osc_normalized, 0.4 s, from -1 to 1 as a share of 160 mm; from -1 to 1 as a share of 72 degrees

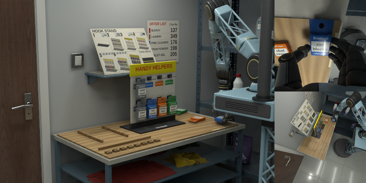R 559 -357 60, 1 3 -100, -100 5 -1, 62, tips 0 -44 176, 30 42 178, 0 42 178, -30 42 178. Base. Camera -947 1688 658, 74 -65 -17, -66 -75 0

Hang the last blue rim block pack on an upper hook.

[0.137, 0.315, 0.056, -0.233, -0.037, 0.210, 0.38, 0.000, 0.000, 0.000, 0.000, 0.000, 0.000, 0.000, 0.000, 0.000, 0.000, 0.000, 0.000, 0.000, 0.000, 0.000]
